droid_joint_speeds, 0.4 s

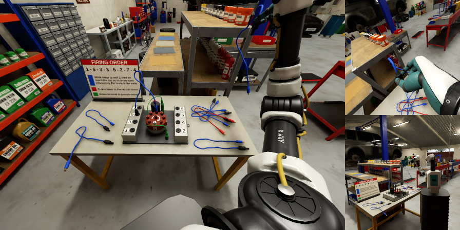R joints 66 66 99 30 -107 88, 412 -627 596, 81 0 -59, 0 -100 -1, 4, tips 22 35 123, 15 64 125, 7 45 63, -10 43 56, -22 42 51. Torso joints 364. Base. Head -30 42. Camera 78 -49 651, 62 -37 -69, -50 -87 1

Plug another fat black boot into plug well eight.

[0.00, 0.00, 0.00, 0.00, 0.00, 0.00, 1.00, -0.008, -0.001, 0.002, -0.002, -0.002, -0.003, 0.000, 0.000, 0.000, 0.000, 0.000, 0.000, 0.000, 0.000, 0.000, 0.000, 0.000, 0.000, 0.000, 0.00, 0.00]
